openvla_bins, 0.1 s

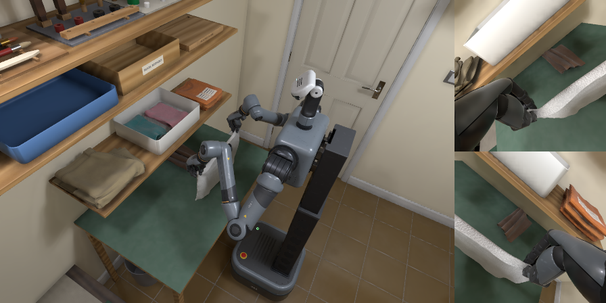R 42 -121 1625, 8 76 65, -87 -27 42, 0, tips 16 34 123, 24 49 124, 6 49 125, -13 48 121. L -138 100 1390, 8 76 64, 87 27 -43, 0, tips 16 -40 123, 24 -57 125, 6 -56 125, -13 -49 121. Base. Camera 1365, 7 -70 -71

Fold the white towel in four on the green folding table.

126 132 133 130 126 129 0 128 128 128 128 128 128 128 128 128 128 128 128 126 132 133 129 126 130 0 128 128 128 128 128 128 128 128 128 128 128 128 128 128 128
